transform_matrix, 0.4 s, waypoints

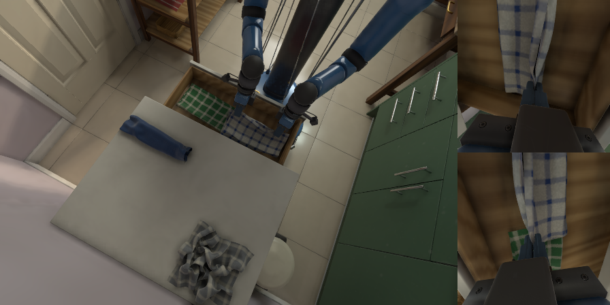R 418 -96 729, 27 2 -96, 96 9 27, 6. L 416 93 723, 27 -2 -96, -96 8 -27, 5. Base. Camera 845 3 1521, -30 -6 -95, -45 89 8
right matrix: -0.092 0.958 0.270 0.418 0.996 0.089 0.023 -0.096 -0.002 0.271 -0.963 0.729; gripper: 0.006
left matrix: -0.079 -0.959 0.271 0.416 -0.997 0.077 -0.015 0.093 -0.006 -0.271 -0.962 0.723; gripper: 0.005
base: 0.000 0.000 0.000

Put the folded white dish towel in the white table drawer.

right matrix: -0.099 0.968 0.230 0.411 0.995 0.096 0.025 -0.097 0.002 0.231 -0.973 0.725; gripper: 0.007
left matrix: -0.078 -0.969 0.234 0.406 -0.997 0.077 -0.015 0.092 -0.003 -0.234 -0.972 0.717; gripper: 0.000
